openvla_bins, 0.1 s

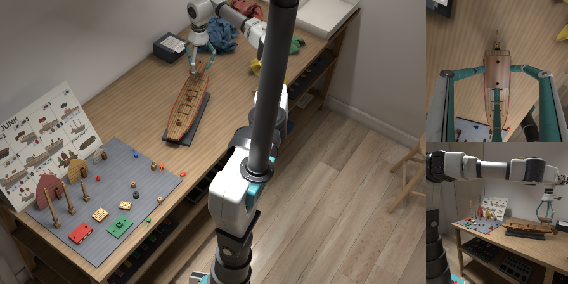R -66 -315 2065, -5 65 76, 71 56 -43, 61, tips 0 -37 199, 34 20 200, -30 17 199. Base. Camera 1524, 5 -65 -76

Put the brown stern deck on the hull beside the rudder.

128 129 129 129 128 128 68 128 128 128 128 128 128 128 128 128 128 128 128
